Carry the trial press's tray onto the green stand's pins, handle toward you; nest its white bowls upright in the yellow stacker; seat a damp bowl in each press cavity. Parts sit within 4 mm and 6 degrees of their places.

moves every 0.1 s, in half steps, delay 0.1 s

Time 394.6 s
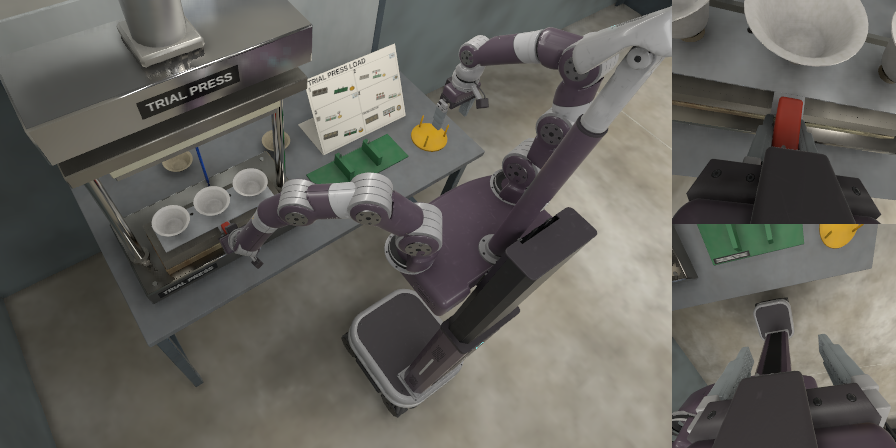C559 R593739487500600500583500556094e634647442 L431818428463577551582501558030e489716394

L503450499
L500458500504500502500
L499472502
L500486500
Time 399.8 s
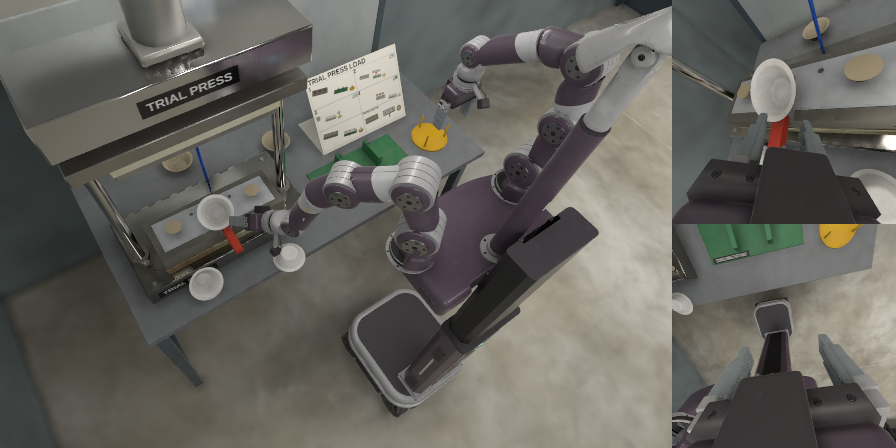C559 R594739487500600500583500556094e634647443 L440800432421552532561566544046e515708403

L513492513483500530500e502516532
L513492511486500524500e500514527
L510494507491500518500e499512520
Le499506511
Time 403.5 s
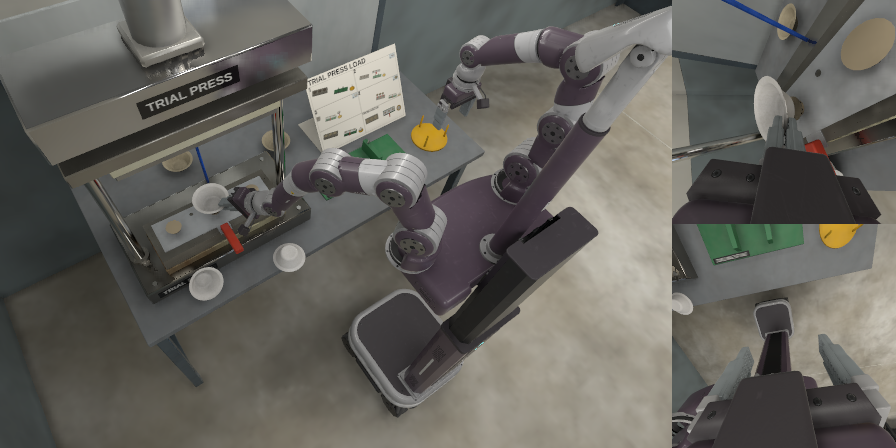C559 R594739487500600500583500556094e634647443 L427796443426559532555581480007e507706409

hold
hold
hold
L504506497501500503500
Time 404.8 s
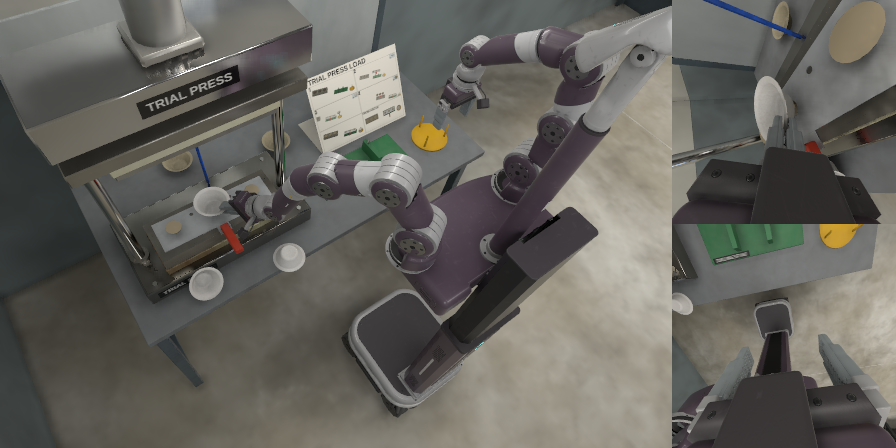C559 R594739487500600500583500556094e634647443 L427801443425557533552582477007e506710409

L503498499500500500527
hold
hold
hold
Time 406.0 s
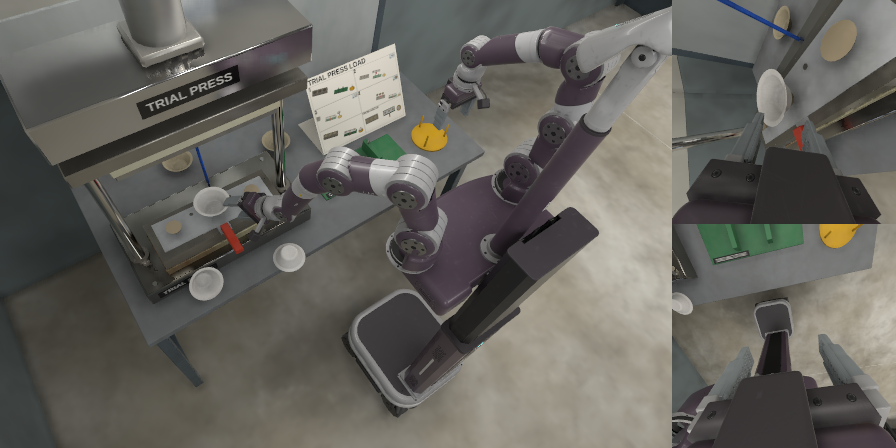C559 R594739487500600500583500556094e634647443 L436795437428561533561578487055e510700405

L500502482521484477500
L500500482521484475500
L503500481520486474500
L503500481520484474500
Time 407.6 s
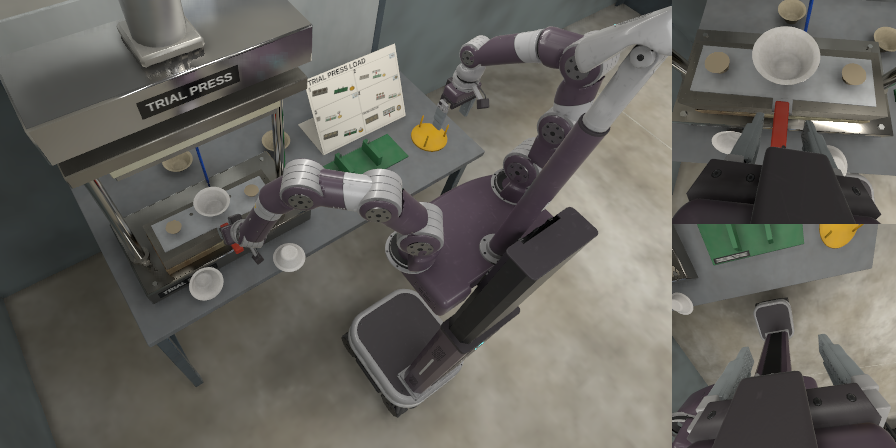C559 R594739487500600500583500556094e634647443 L435800423462577552584506553055e490695391

L505500494507494490500
L504498497
hold
hold
hold
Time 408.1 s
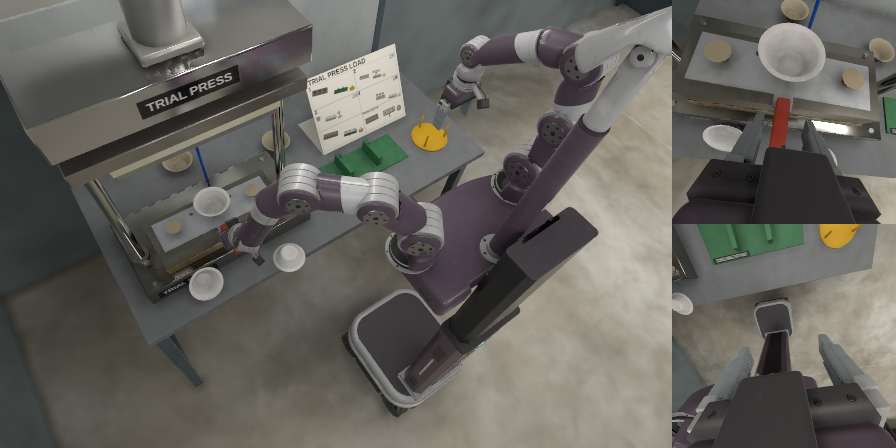C559 R594739487500600500583500556094e634647443 L435800422464577553583500556055e489696389

L497518505
L491538513
L487554518501498503500
L484562519
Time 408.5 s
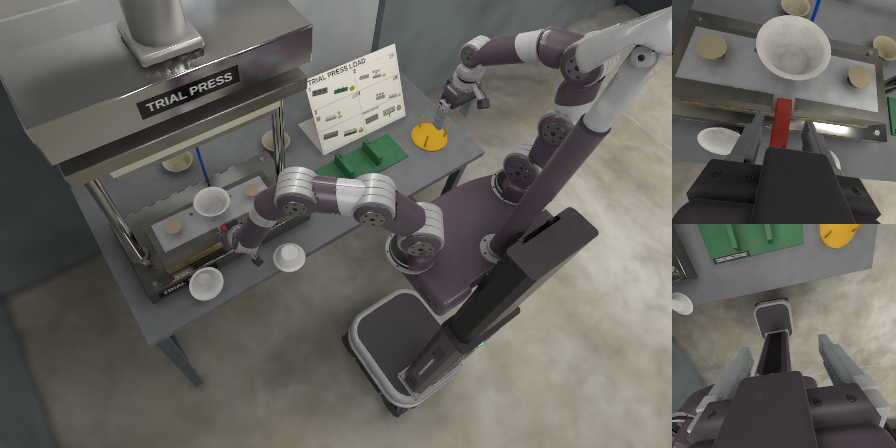C559 R594739487500600500583500556094e634647443 L433808424464577553583500556055e487703391

L487556516
L494544513
L496532509
L499524506
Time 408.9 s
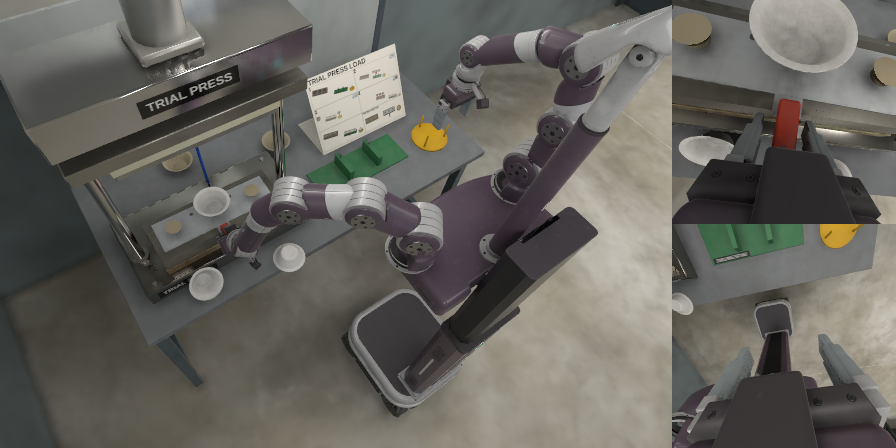C559 R594739487500600500583500556094e634647443 L430818427464576553583500556055e485712393

L501512503
hold
hold
hold
L503500499500500500460
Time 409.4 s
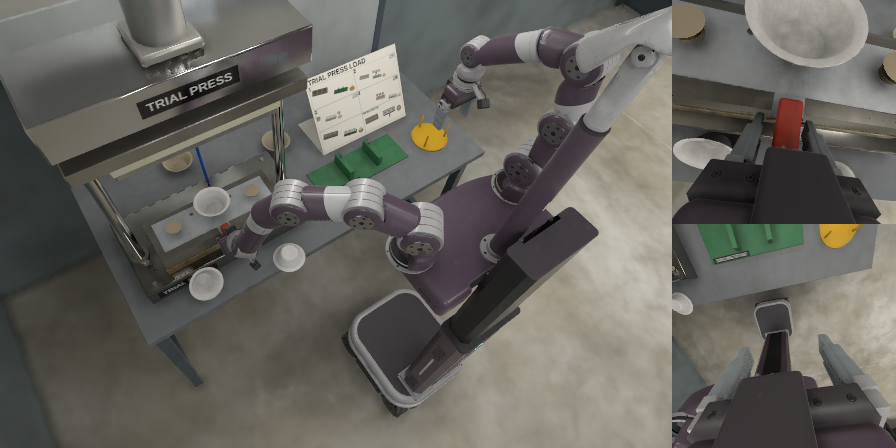C559 R594739487500600500583500556094e634647443 L430820428463576553583501556055e484716394

L502500501500500500460
L502500501502500501462
hold
hold
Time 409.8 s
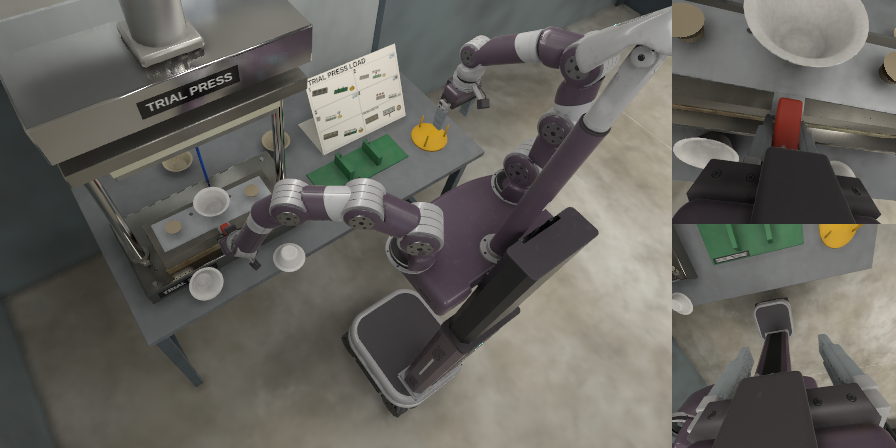C559 R594739487500600500583500556094e634647443 L430820428463577553583501556030e484716394

hold
L502496501
L502488501
L502474501
L502458501
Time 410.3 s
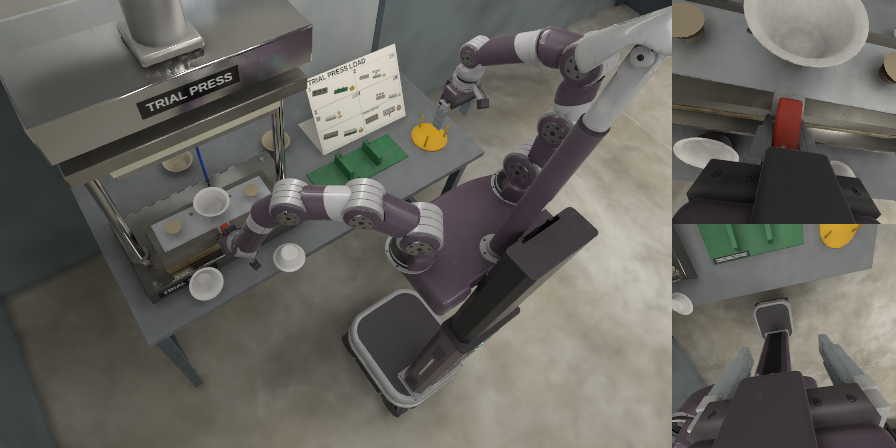C559 R594739487500600500583500556094e634647443 L430820428464577552583501556030e484715394

L503452499
L503452499503500504500
L503458499
L502470501
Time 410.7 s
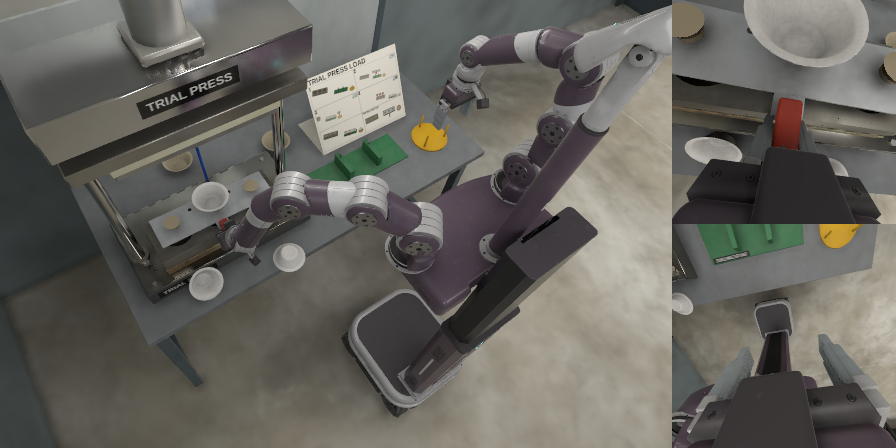C559 R594739487500600500583500556094e634647442 L430812428464577552583501556030e486708394

L500482500
L500488500
hold
L503492499505500503500
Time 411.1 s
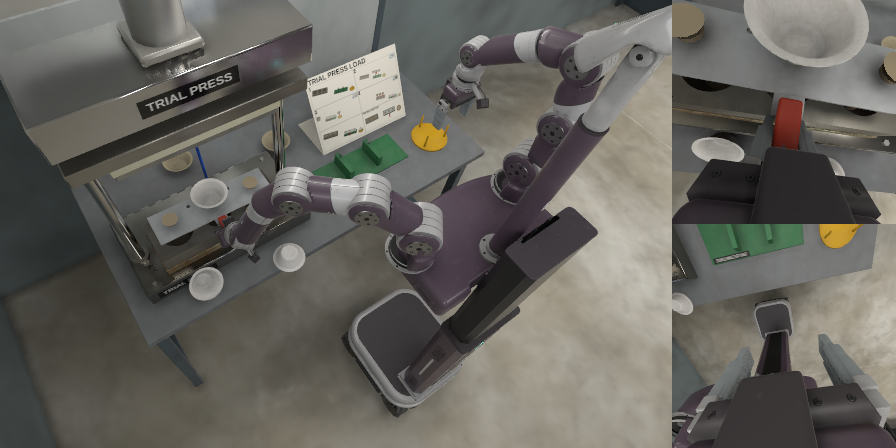C559 R593739487500600500583500556094e634647443 L430809428463577552583501556030e486705394

hold
hold
R504502502500496500500 L512494495503500504500
R504508504502490501500 L521492488
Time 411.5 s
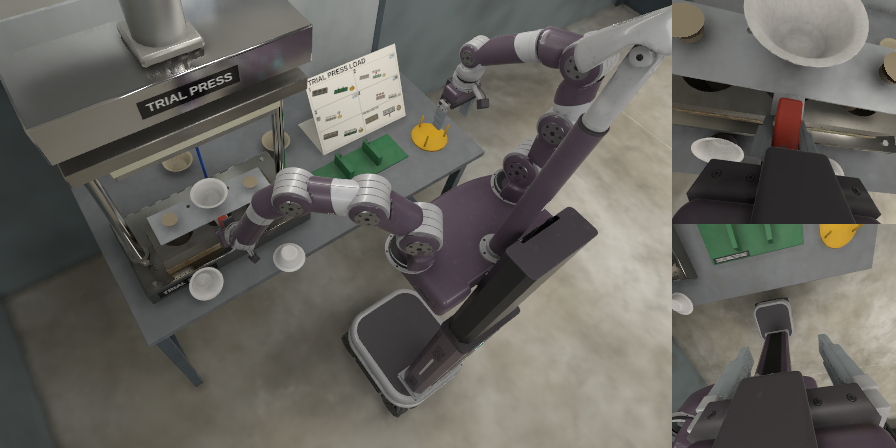C559 R594739487500600500583500556094e634647443 L430808428463576553583501556030e487705393

R506514510506480505500 L533490479
R506518514511474510500 L541488471504498502500
R508524520515470510500 L552490468
R508532524518470509500 L558490469
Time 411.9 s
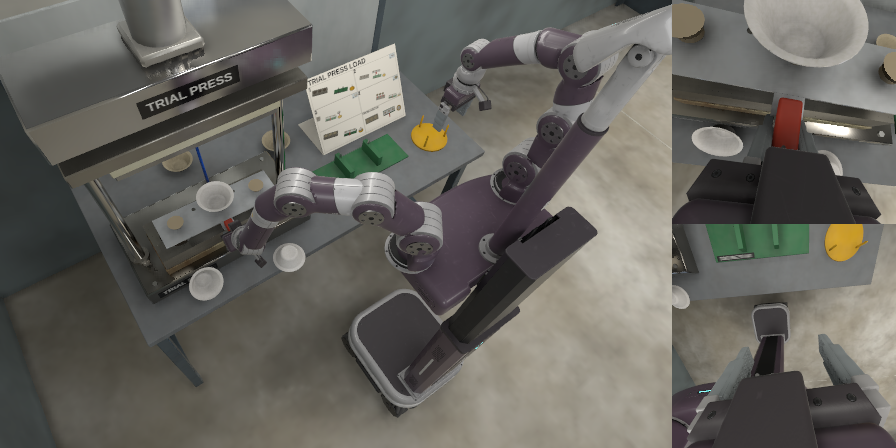C559 R594742489496600504575500567094e634647443 L436808424462576553582501557030e488702391

R510540530520470510500 L560492479
R510544534521470508500 L561494490
R513548538524472505500 L563494504
R516552539525472504500 L563494518
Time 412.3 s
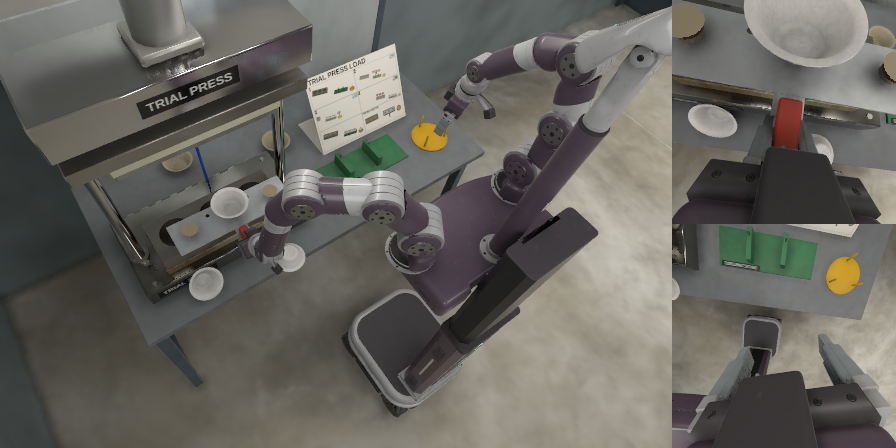C559 R595752496487598517556492583094e632648447 L450807419462576553582501557030e493697388

R520554541525472504500 L566494533503500499500
R521558544526474502500e480522544 L572494545
R522560545530476499500 L574496548
R527560545530476497500 L574496548504502502500
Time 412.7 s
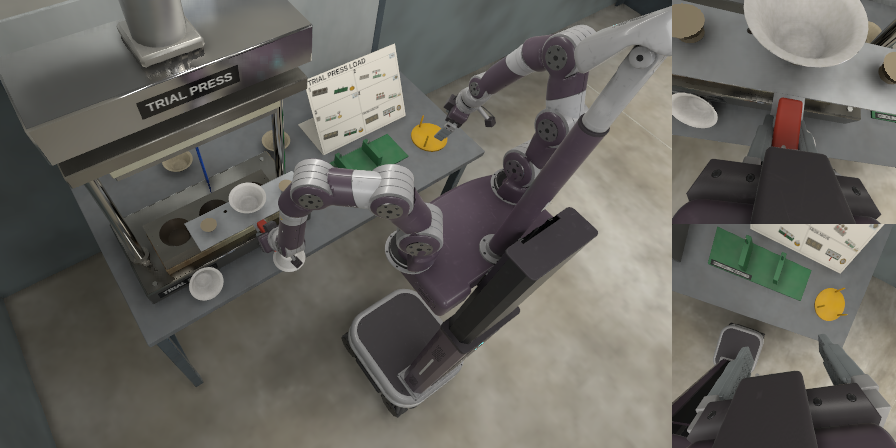C559 R598764506481593532538477589094e627653457 L464807426462576552581501558030e499695396

R530556542530476495500 L572494547
R531556540529478492500 L574496548
R530554538530480490500 L572496547
R529550537529480487500 L571496546
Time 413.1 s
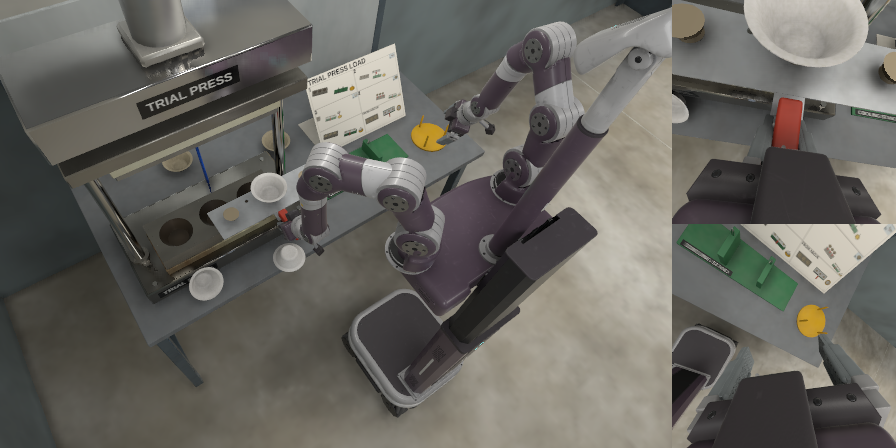C559 R603775514479587545523460589094e624659468 L477807436462576552581501558030e504694404

R528546534530480486500 L570496544
R528542530530480486500 L566494542
R525538526528480485500 L563494540
R522532522527482482500 L561496539
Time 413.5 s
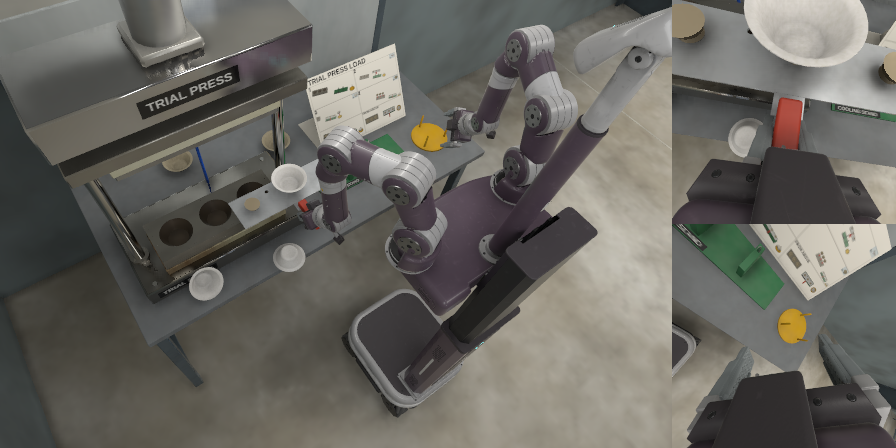C559 R608786521479578559505441580094e622672482 L492807446462576552581501558030e512694416

R519526516525482481500 L560498537
R516520513521484484500 L557496538
R513516511516490490500 L557496538
R510512507510496494500 L557494538504502502500
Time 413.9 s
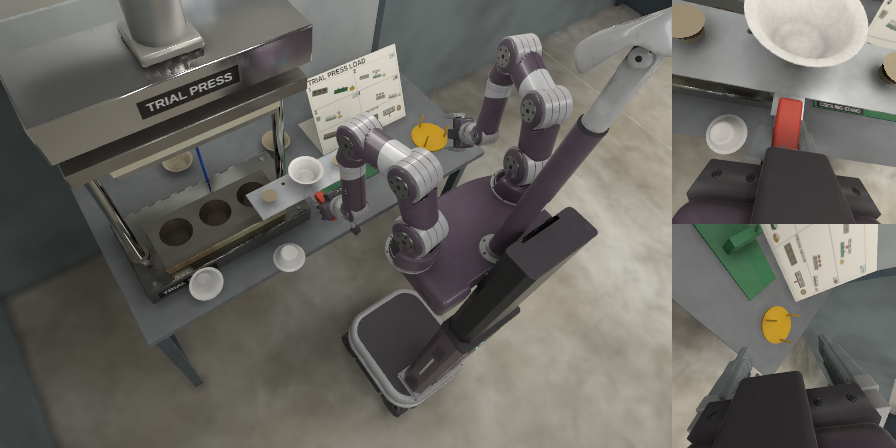C559 R612792526480569569486428568094e622683490 L504807454462576552581501558030e523695427

R506508501 L558494536
L558496536
L555496537504504500500
L555496537
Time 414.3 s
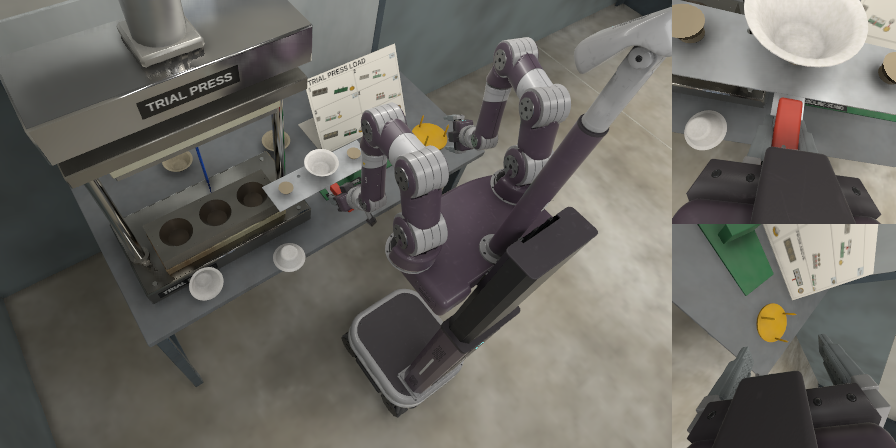C559 R613794527481567572482426565094e622687492 L518807463462576552581501558030e540695438

L555500538
L554502540
L550506543504502502500
L547508544
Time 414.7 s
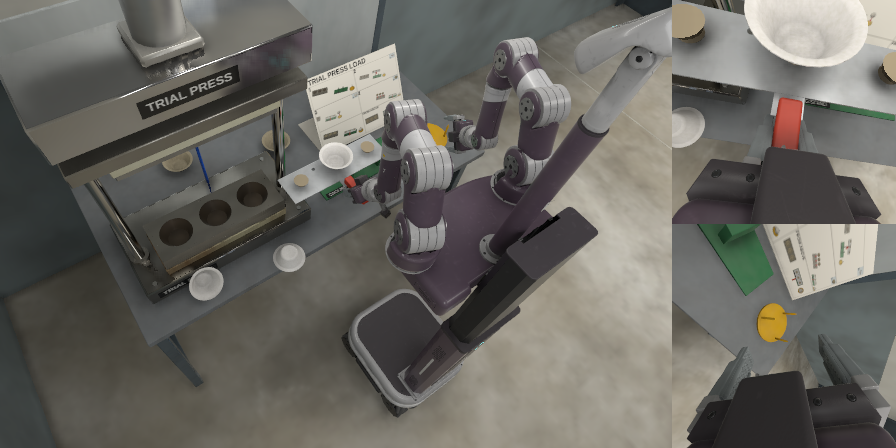C559 R613794527481567572483426565094e622687492 L528808471462576553581500558030e550695442

L544512546
L539516546
L534520548
L531522549
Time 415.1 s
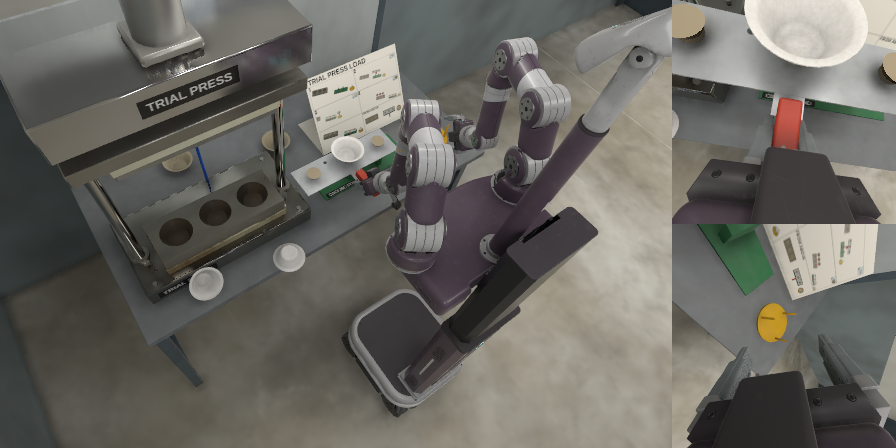C559 R613794527481567572483426565094e622687492 L537812482462576552581500558030e560699446

L528526547
L522528549
L521530548
L520530550
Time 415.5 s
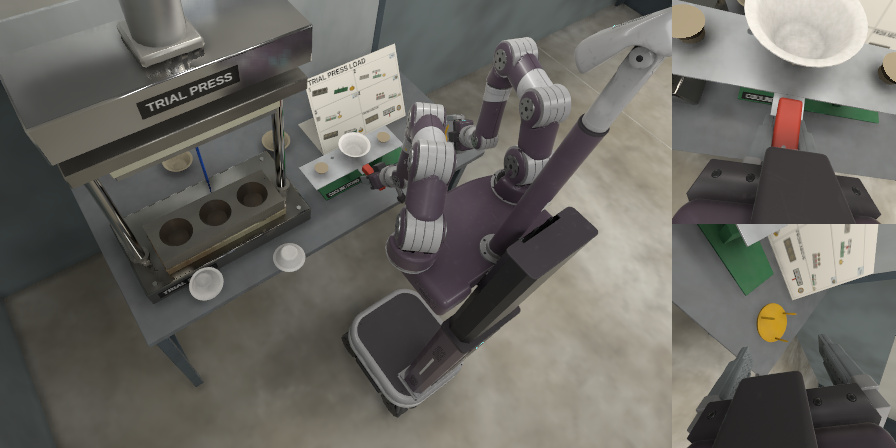C559 R613794527481567572483426565094e622687492 L544820494463576553582500558030e566709452

L518530549
L517528547504500502500
L515524541
L513520536
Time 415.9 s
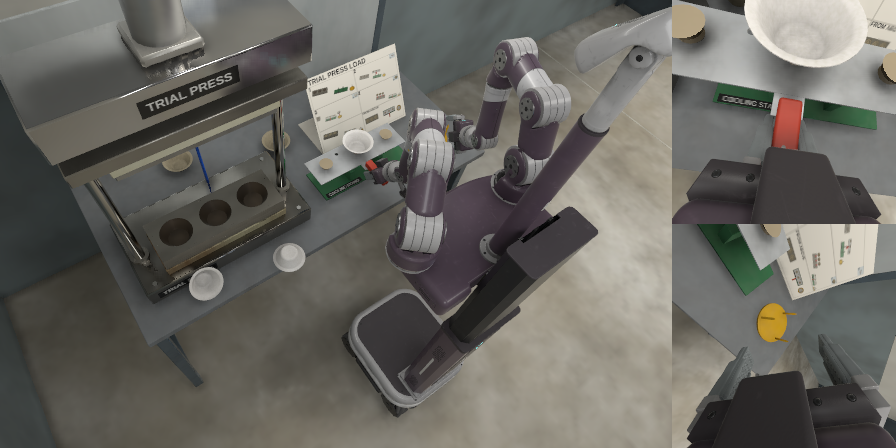C559 R613794527481567572483426565094e622687492 L547827504462577552581500558030e568716456

L510512525
L506506514
L501500507
hold
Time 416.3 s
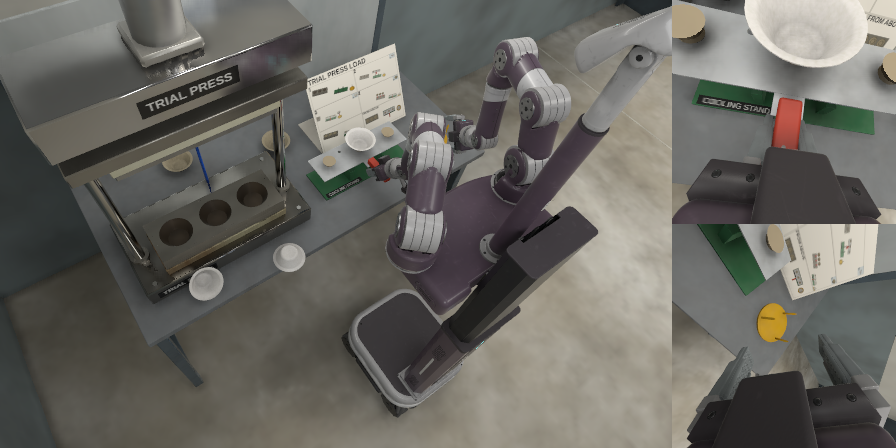C559 R613794527481567572483426565094e622687492 L550831511463576553582500558030e569722457

hold
hold
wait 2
R500496496 L497494496503498504500
hold
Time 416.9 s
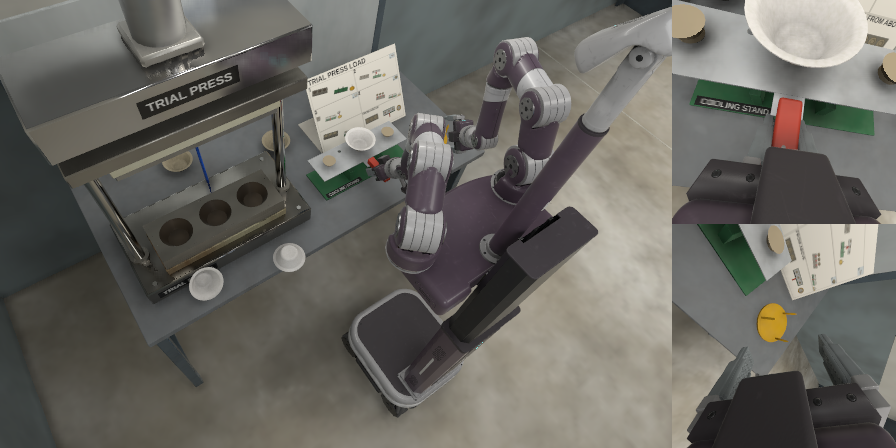C559 R613794527481567572483426565094e622687492 L550831511463576553582500558030e569722458

R500496496
hold
hold
L504502502
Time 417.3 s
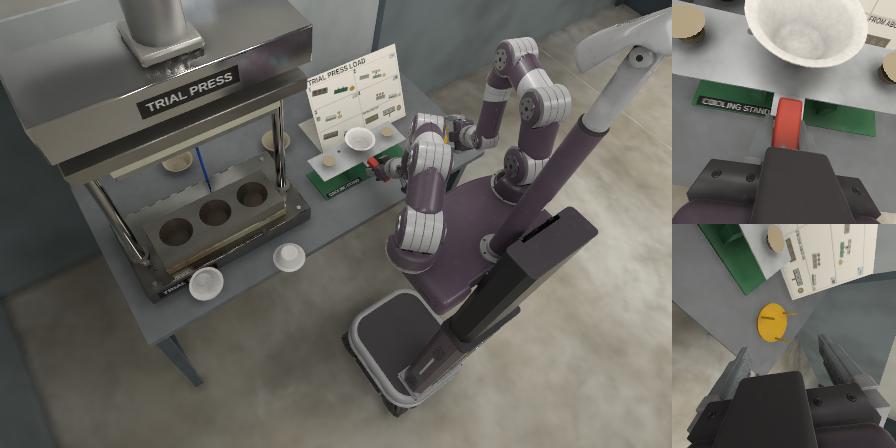C559 R613794527481567572483426565094e622686492 L549831511462576552581501558030e569722458

L508508506
L511514510504502500500
L512518513
L508520506
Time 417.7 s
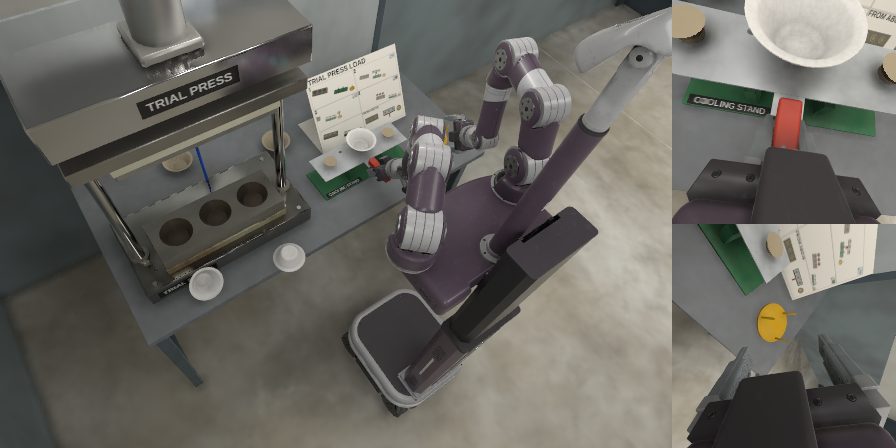C559 R613794527481567572483426565094e622686492 L551835513463576553582500558030e570725458

L504520500
L501518498
L499518497
L499516497
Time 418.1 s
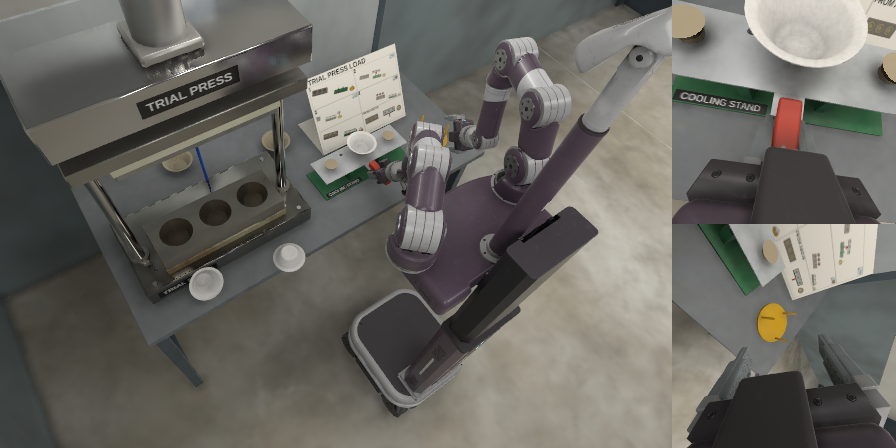C559 R613794527481567572483426565094e622686492 L552840514463576553582500558030e571731459

L499512497
hold
hold
L500496496
hold
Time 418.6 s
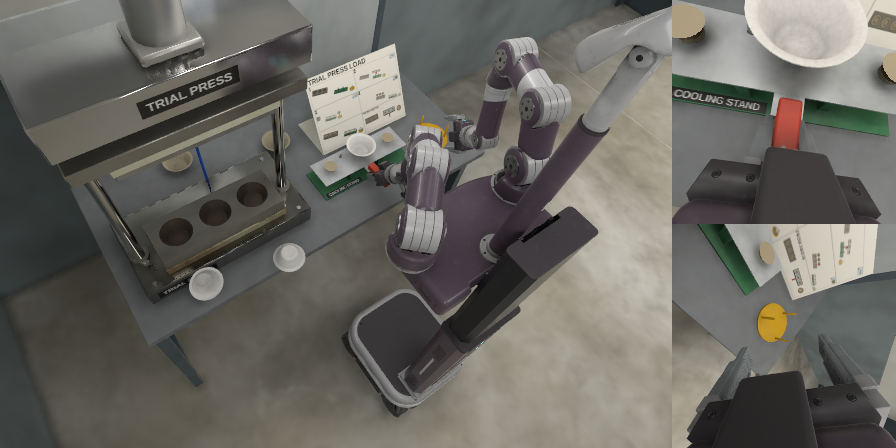C559 R613794527481567572483426565094e622686492 L552843514463576553582500558030e571734458

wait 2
R499498497500500500460 L499498497500500500530
R499498497500500500460
R499498497500500500460
R499498497500500500472
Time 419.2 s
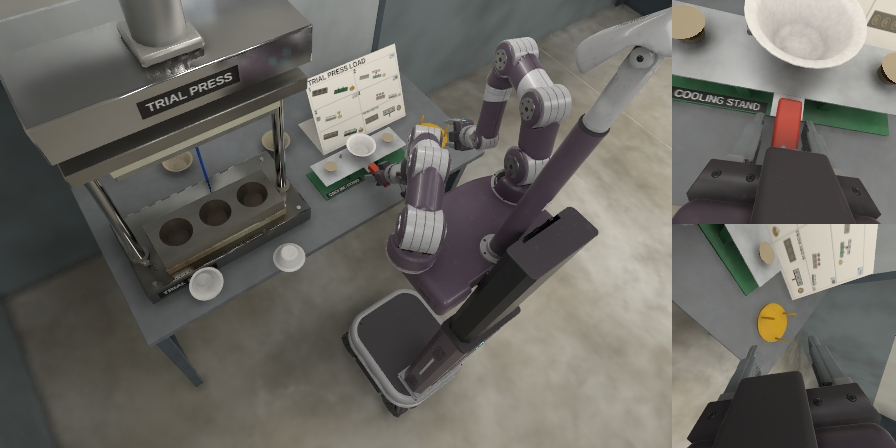C559 R613794527481567571483426565054e622686492 L552842514463576553582500558060e571734459

hold
hold
R496494491502498501500 L502488496
R488488483502496501500 L504470493
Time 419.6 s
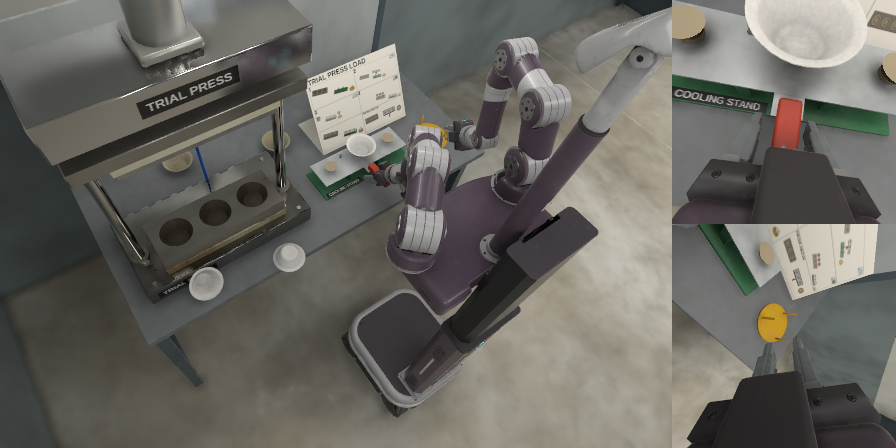C559 R613794527481567571483426565026e622686492 L552843514463576553582500558060e571734458

R467494481503488499500 L504448491
R436508486504478500500 L506432487
R410522488505472503500 L500432482500502500500
R398532489505470503500 L489444477499502502500
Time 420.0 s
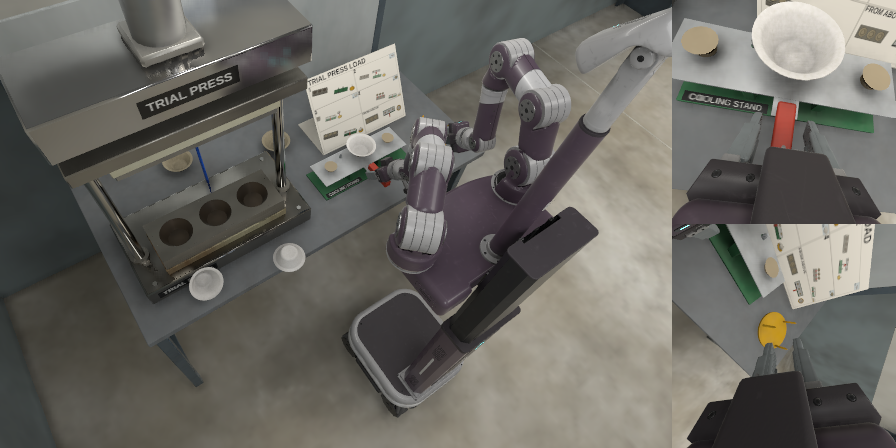C559 R606794524474566571477425562026e617687490 L553833512463576553582499558060e572724458

R394536488504470502500 L467460463499502506500
R394538483504470502500 L442470446502502510500
R396538479503470504500 L425478431504500511500
R397538478503472504500 L417482425505496512500
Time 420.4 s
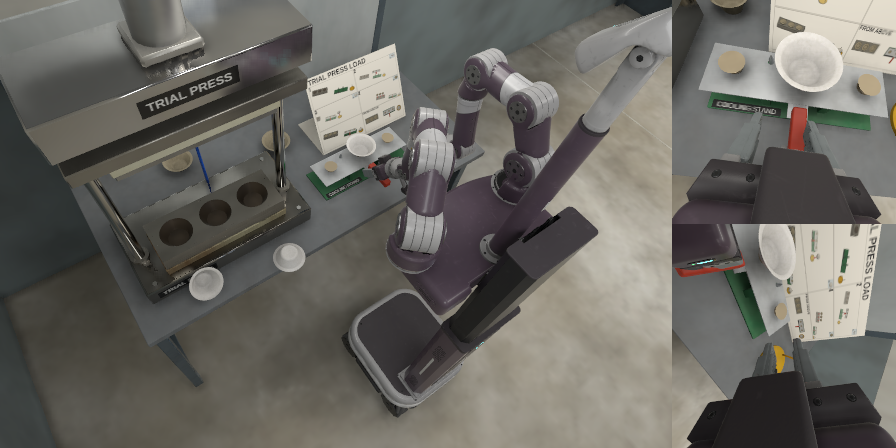C559 R581803522457563565464422552026e600699489 L545823503461574555583503556060e565713454

R400540477503474504500 L415486424505492512500
R402544480503476504500 L414488421503490513500
R419540488503482504500 L415488420503486513500
R445530499501488503500 L417488420503484513500
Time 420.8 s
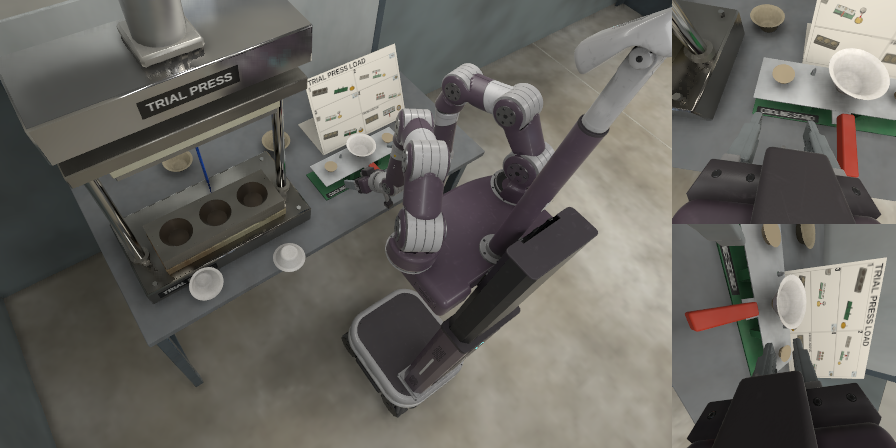C559 R560812518445560557458420543026e590710485 L527820486452569554580508560060e554712451

R470518501 L417488420501482512500
R491506500 L419490417500480513500
R498500499 L419492415500478513500
L419494415500478513500
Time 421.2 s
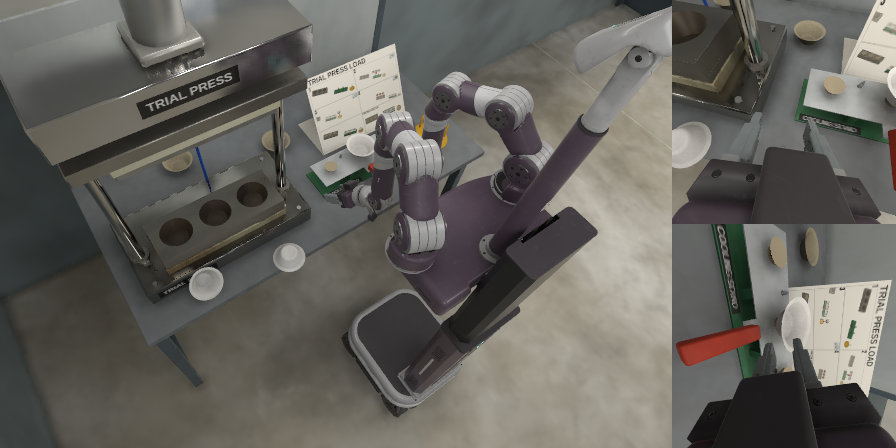C559 R554816519442560555457420542026e588712485 L509819469440565548570513570060e542713446

L419496412497478514500
L419500412497476514500
L418502414496474513500
L417504416495474515500
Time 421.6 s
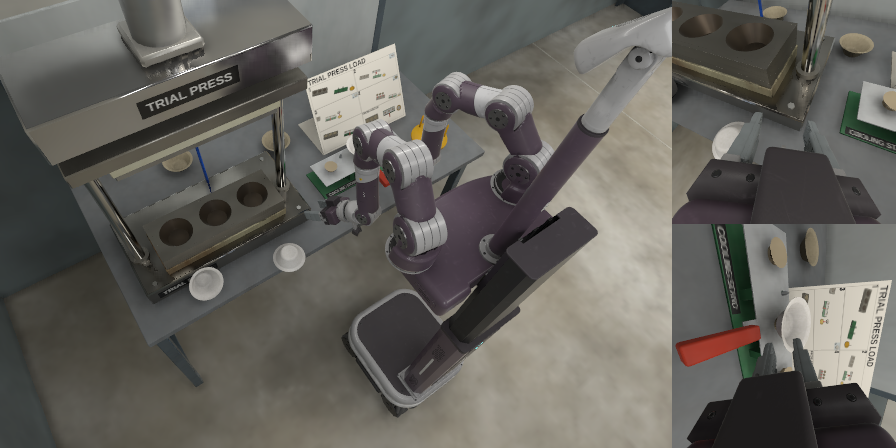C559 R554816519442560555457420542026e588713485 L492818452428559536557520580060e527717439

L417508416493476514500
R503498499 L419514417493478514500
L418518419493478514500
L416520422491478513500
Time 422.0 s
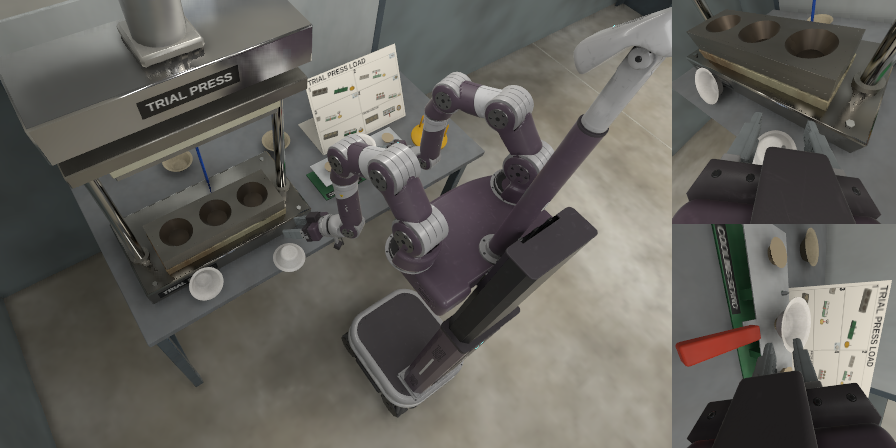C559 R554816519442560555457420542026e588713485 L476821437419554523543528586060e516722432

L417522425489480513500
L418526428489482513500
L418530432489486513500
L417534434488488510500
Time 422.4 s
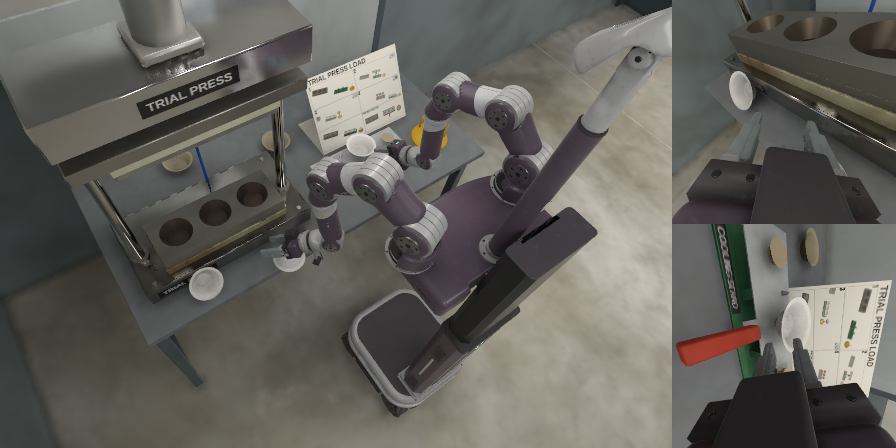C559 R554816519442560555457420542026e588712485 L458826421412547508528537589060e504731420

L417536438488490510500
L419536444487492512500
L430532456489494508500
L449524472495494502500
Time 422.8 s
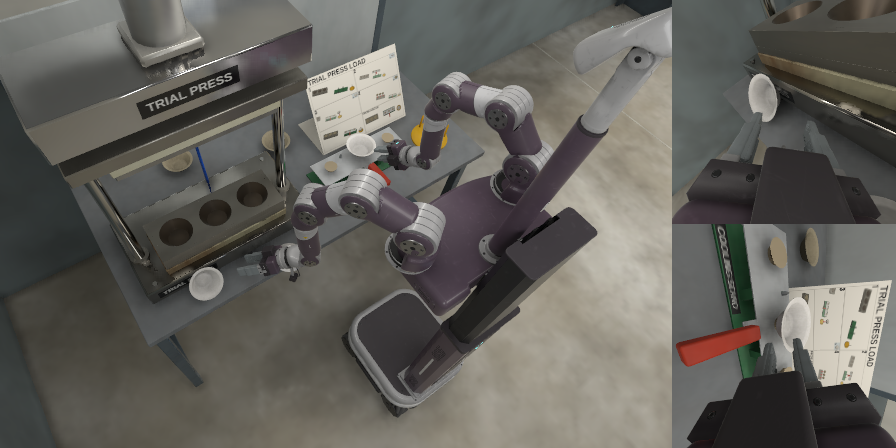C559 R554816519442560555457420542026e588712485 L439834408408540498518546587060e497743408

L471514486
L489504495
hold
L501496498
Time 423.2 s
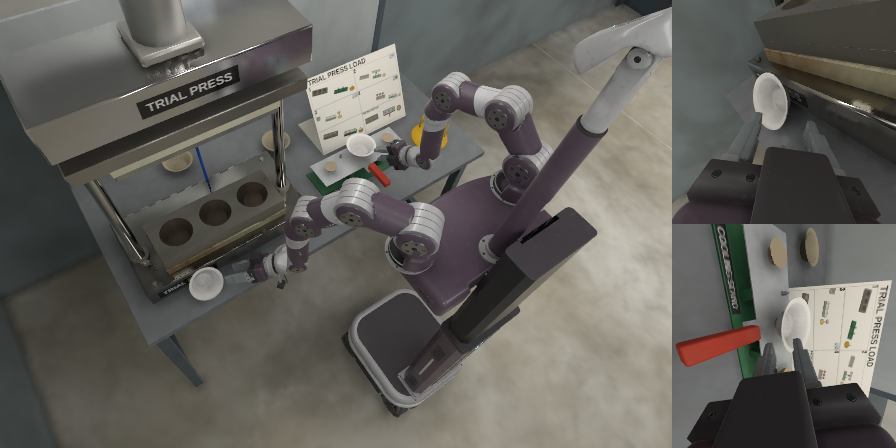C559 R554816519442560555457420542026e588713485 L432838404408539495516548586060e495748405

hold
hold
hold
R504498502 L504498500
R505498503
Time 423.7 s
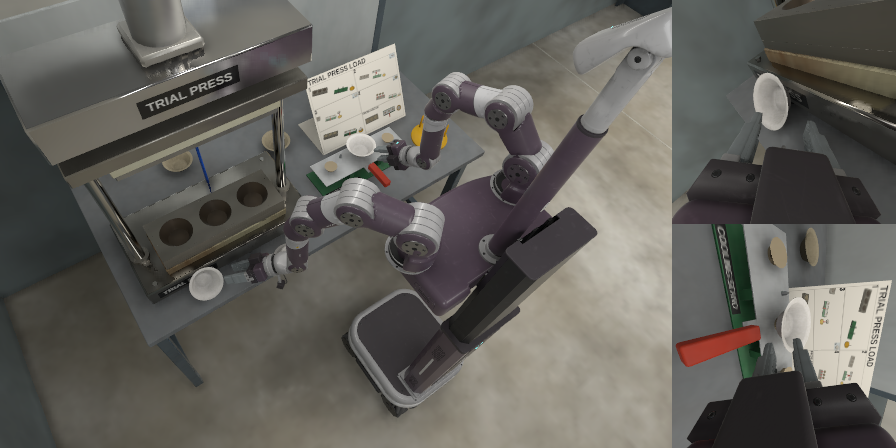C559 R554816519442560555457420542026e588713485 L431838404408540495516548586060e495748405

Re513504488 L504498500
hold
hold
R498504504 L491502500502500501466
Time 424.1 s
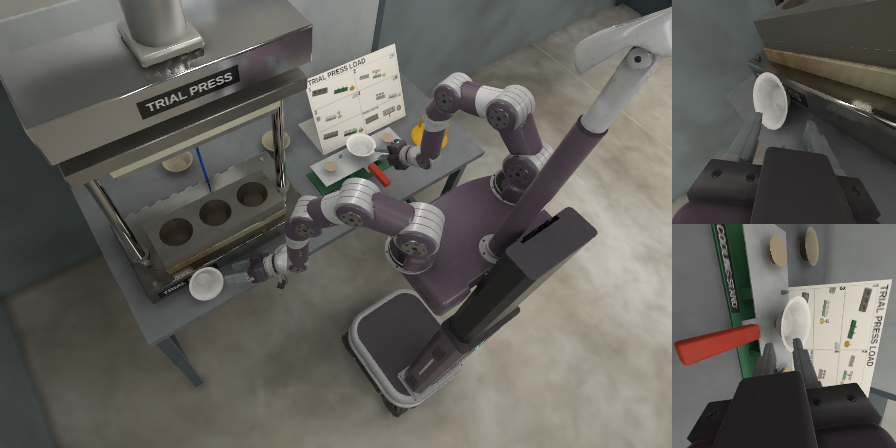C559 R554816519442560555457420541026e589713485 L432838404408540495516548586060e495748405

R491512509 L480508499
R483518516502500501500 L476512499500502500500
R482520518 L476512499500502500500
R484518519 L478508500
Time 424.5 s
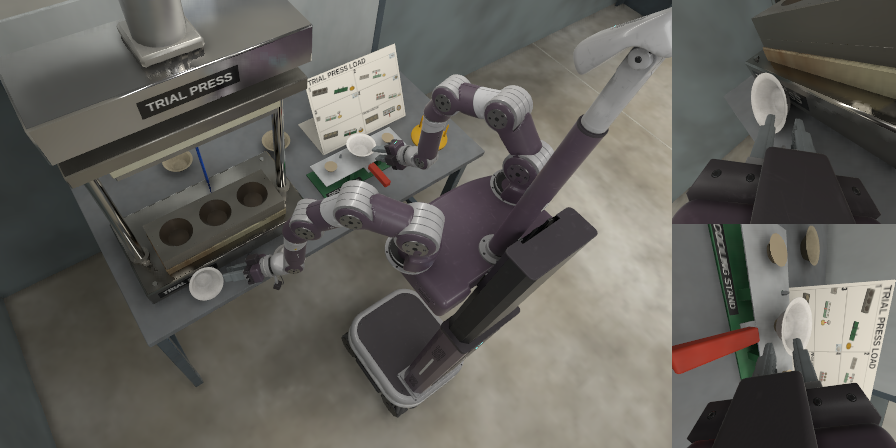C559 R551819522442559556457420541026e588717486 L427841404408539496516548586026e495751403

R487516516 L480506499
R490512511 L485504499
R494508508 L487504498
hold
